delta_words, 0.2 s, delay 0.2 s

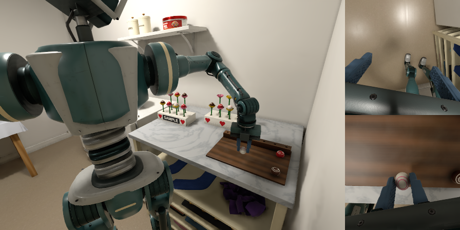R 280 429 594, 5 99 11, 90 0 -43, 27. L -699 239 779, 0 100 0, 92 0 38, 110. Base. Camera 508, -3 38 92, 100 8 0

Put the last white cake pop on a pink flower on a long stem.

R right 6 up 49 away 96 cw 3 close 2 L right 0 B500500500
